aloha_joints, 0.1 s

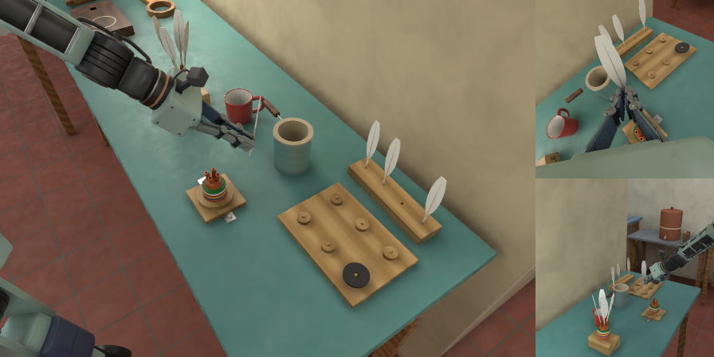R joints -107 55 -54 116 -60 -1 -51, 416 432 167, 70 16 -69, 17 -98 -6, 3. Torso joints 427. Base. Camera 504 -118 693, -5 65 -75, 100 7 0
[-1.862, 0.961, -0.938, 2.028, -1.039, -0.012, -0.891, 0.02, 0.427, 0.000, 0.000, 0.000]

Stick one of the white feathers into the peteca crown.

[-1.880, 0.856, -0.800, 2.077, -0.989, 0.183, -0.850, 0.00, 0.427, 0.000, 0.000, 0.000]
